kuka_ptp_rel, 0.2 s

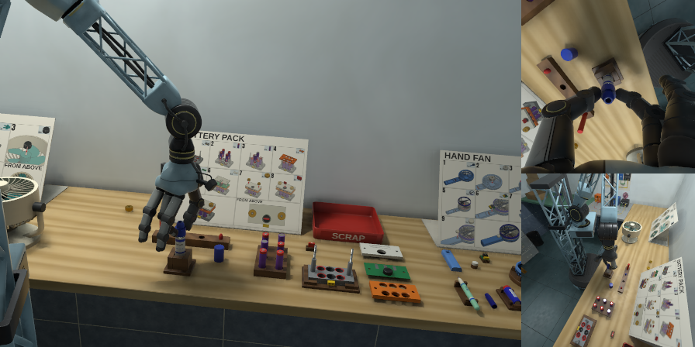R joints 17 29 -53 124 35 44 138, 314 -442 123, 1 2 -100, -63 78 1, 22, tips 0 -23 175, 30 95 176, 0 21 177, -30 94 176. Torso joints 462. Camera -703 -319 654, 89 -29 -35, -28 -96 6

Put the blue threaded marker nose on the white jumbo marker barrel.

PTP_REL {A1 -1.95, A2 1.69, A3 -3.07, A4 -0.23, A5 2.65, A6 1.85, A7 6.64}
GRIP(7.0)
